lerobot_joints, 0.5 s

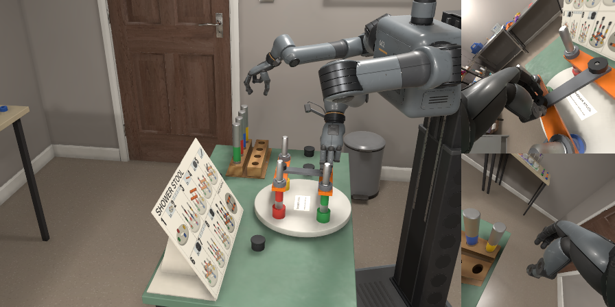R joints -31 63 17 123 37 -64 50, 430 -521 234, 0 -1 -100, 86 -51 0, 49, tips 17 14 124, 26 79 124, 6 80 125, -13 41 67. L joints 88 27 -105 132 78 -102 -164, 324 42 177, 1 1 -100, -33 -94 -1, 24, tips 16 -27 123, 25 -66 124, 6 -68 124, -14 -43 56. Torso joints 718. Base. Camera 800 1314 916, -12 -88 -46, -99 15 -3
{"right_j1.pos": -31.4, "right_j2.pos": 62.9, "right_j3.pos": 17.4, "right_j4.pos": 123.3, "right_j5.pos": 36.6, "right_j6.pos": -64.4, "right_j7.pos": 50.3, "right_grip.pos": 51, "right_thumb_x.pos": 16.8, "right_thumb_y.pos": 13.9, "right_thumb_z.pos": 123.6, "right_index_x.pos": 26.5, "right_index_y.pos": 79.1, "right_index_z.pos": 124.4, "right_middle_x.pos": 5.6, "right_middle_y.pos": 80.2, "right_middle_z.pos": 125.0, "right_ring_x.pos": -13.1, "right_ring_y.pos": 40.5, "right_ring_z.pos": 66.6, "left_j1.pos": 88.1, "left_j2.pos": 27.3, "left_j3.pos": -104.9, "left_j4.pos": 132.2, "left_j5.pos": 78.2, "left_j6.pos": -101.9, "left_j7.pos": -164.2, "left_grip.pos": 25, "left_thumb_x.pos": 16.1, "left_thumb_y.pos": -26.6, "left_thumb_z.pos": 123.1, "left_index_x.pos": 25.3, "left_index_y.pos": -66.3, "left_index_z.pos": 124.0, "left_middle_x.pos": 5.6, "left_middle_y.pos": -67.6, "left_middle_z.pos": 124.3, "left_ring_x.pos": -13.5, "left_ring_y.pos": -42.6, "left_ring_z.pos": 56.3, "t1.pos": 717.6, "forward.pos": 0.0, "left.pos": 0.0, "turn_left.pos": 0.0}

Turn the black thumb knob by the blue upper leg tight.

{"right_j1.pos": -31.3, "right_j2.pos": 63.0, "right_j3.pos": 17.3, "right_j4.pos": 123.3, "right_j5.pos": 36.5, "right_j6.pos": -64.4, "right_j7.pos": 50.4, "right_grip.pos": 51, "right_thumb_x.pos": 16.8, "right_thumb_y.pos": 13.8, "right_thumb_z.pos": 123.6, "right_index_x.pos": 26.7, "right_index_y.pos": 79.6, "right_index_z.pos": 124.8, "right_middle_x.pos": 5.6, "right_middle_y.pos": 80.0, "right_middle_z.pos": 125.0, "right_ring_x.pos": -13.3, "right_ring_y.pos": 40.6, "right_ring_z.pos": 66.3, "left_j1.pos": 91.0, "left_j2.pos": 27.1, "left_j3.pos": -103.0, "left_j4.pos": 127.0, "left_j5.pos": 91.7, "left_j6.pos": -96.9, "left_j7.pos": -152.6, "left_grip.pos": 40, "left_thumb_x.pos": 16.2, "left_thumb_y.pos": -16.9, "left_thumb_z.pos": 123.1, "left_index_x.pos": 26.5, "left_index_y.pos": -75.1, "left_index_z.pos": 124.2, "left_middle_x.pos": 5.6, "left_middle_y.pos": -76.4, "left_middle_z.pos": 124.4, "left_ring_x.pos": -13.5, "left_ring_y.pos": -41.6, "left_ring_z.pos": 59.3, "t1.pos": 717.8, "forward.pos": 0.0, "left.pos": 0.0, "turn_left.pos": 0.0}
